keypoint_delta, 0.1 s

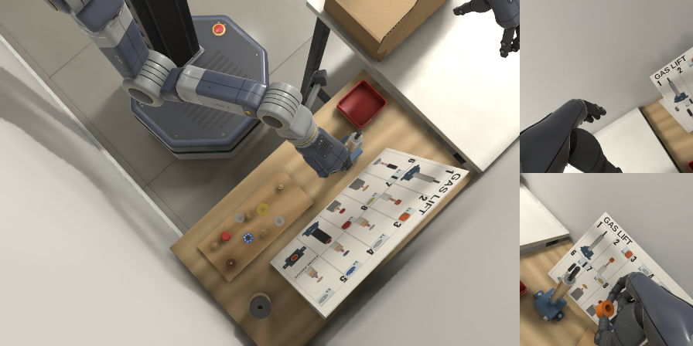R 143 1135 232, 3 100 -2, 83 -3 -56, 10, tips 17 29 107, 18 63 108, 6 45 62, -10 42 56, -22 42 51. L 419 946 438, 0 100 0, -73 0 68, 96, tips 15 12 123, 21 -106 124, 4 -106 125, -13 -107 122, -28 -104 102. Camera 1351, 0 98 17, 100 0 0

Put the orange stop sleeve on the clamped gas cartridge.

R537470525508500494491501504t500504497i501493497m500500500r500500500l501500500 L500500500500500500500500500
